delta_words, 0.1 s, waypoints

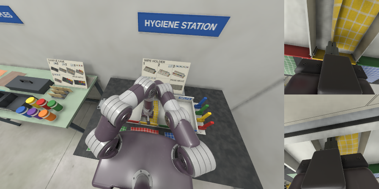R 71 835 522, 1 100 -1, 99 -1 -15, 3. L 45 835 324, -1 100 0, 99 1 -16, 2. Base. Camera 868, 0 82 58, 100 0 0

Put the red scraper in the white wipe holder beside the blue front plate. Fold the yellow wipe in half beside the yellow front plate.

R left 4 down 5 away 1 cw 1 open 2 L left 3 down 5 away 1 cw 1 close 2 B501500500
